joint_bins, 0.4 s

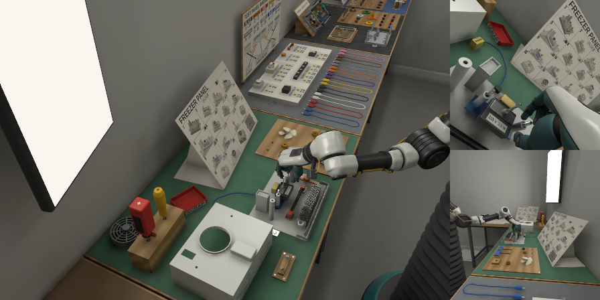R joints 25 4 75 -29 -75 42, 545 -361 62, -6 -15 -99, 71 -70 6, 12, tips 15 28 124, 15 66 126, 6 44 72, -10 40 65, -21 38 58. Torso joints 448. Base. Camera 994 415 927, -22 -73 -64, -95 32 -3

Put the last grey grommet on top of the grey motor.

129 134 146 142 114 122 59 128 123 128 128 133 127 128 128 129 128 128 129 128 129 129 128 128 128 128
